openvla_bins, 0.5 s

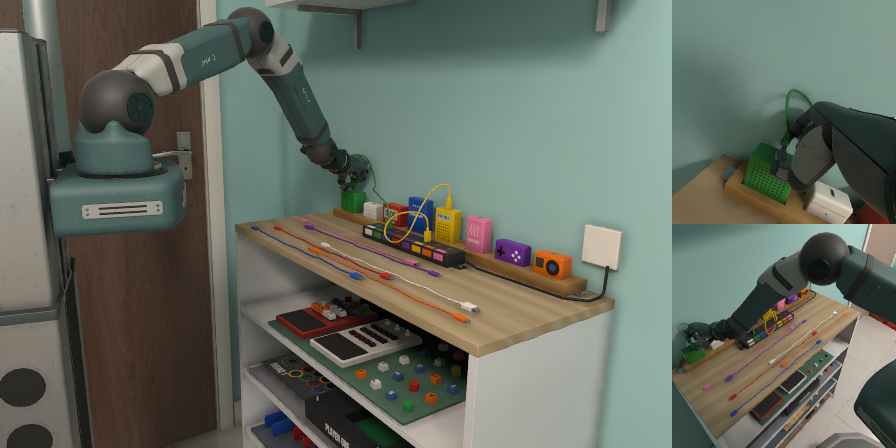R 49 -104 1615, 2 67 74, 79 -47 40, 2, tips 17 34 106, 18 57 108, 6 45 62. Base. Camera 376, 1 -97 -24

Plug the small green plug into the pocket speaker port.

128 126 128 128 128 128 0 129 136 122 130 120 121 128 128 129 128 128 128
